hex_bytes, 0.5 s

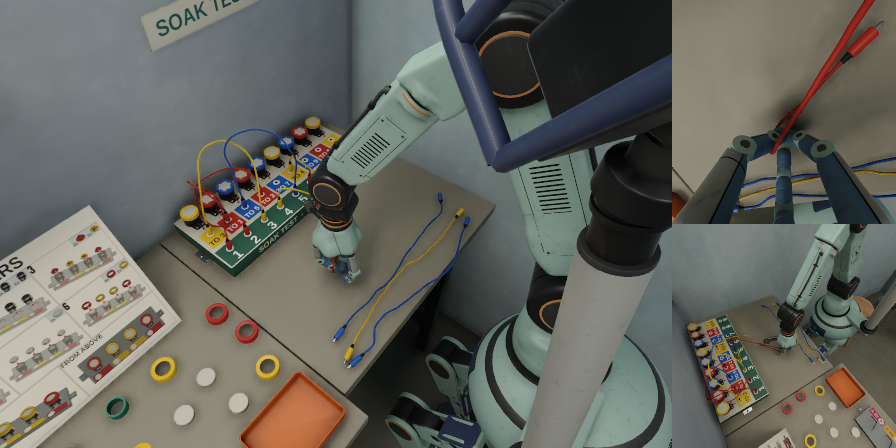R -15 756 529, -1 100 0, 99 1 14, 8, tips 0 -3 146, 0 8 148, -23 13 146. Base. Camera 781, -2 76 65, 100 3 0

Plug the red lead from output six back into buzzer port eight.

77D7B47FE8018077D0DF2800800800800800800800800800800800800
